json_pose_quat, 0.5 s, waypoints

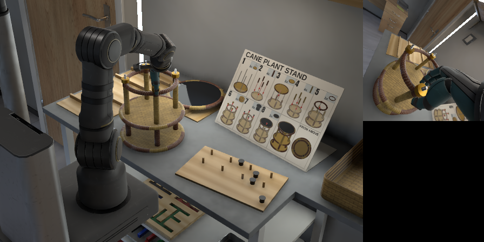R 436 174 243, -1 -2 -100, 64 77 -2, 34, tips 13 16 105, 18 63 105, 3 63 106. Base. Camera -543 -833 1005, 62 57 -53, 68 -74 1
{"arm": {"position": [0.436, 0.174, 0.243], "rotation": [0.004, -0.338, -0.941, 0.010], "gripper": 0.034, "thumb": [0.013, 0.016, 0.105], "index": [0.018, 0.063, 0.105], "middle": [0.003, 0.063, 0.106]}, "base": [0.000, 0.000, 0.000]}

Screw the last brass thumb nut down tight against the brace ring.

{"arm": {"position": [0.437, 0.176, 0.244], "rotation": [0.000, 0.290, -0.957, -0.001], "gripper": 0.035, "thumb": [0.013, 0.015, 0.105], "middle": [0.004, 0.063, 0.105]}}
